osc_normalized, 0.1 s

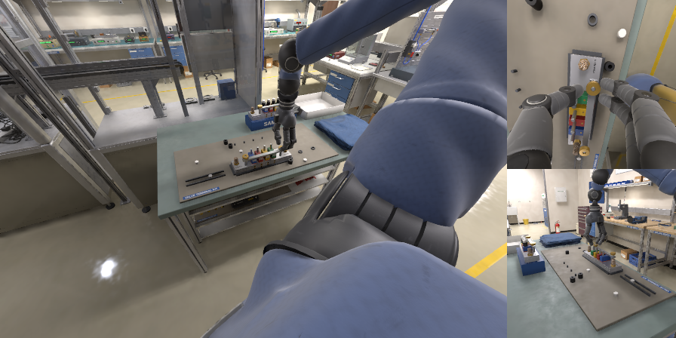R 450 -644 108, -1 0 -100, -92 39 1, 27, tips 0 -25 177, 15 24 178, -15 24 178. Base. Head -48 44. Camera 108 -70 585, 48 -53 -70, -74 -67 0

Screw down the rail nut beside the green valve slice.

[0.007, 0.005, 0.001, 0.011, -0.006, 0.288, 0.64, 0.000, 0.000, 0.000, 0.000, 0.000, 0.000, 0.000, 0.000, 0.000, 0.000, 0.000, 0.000, 0.000, 0.000]
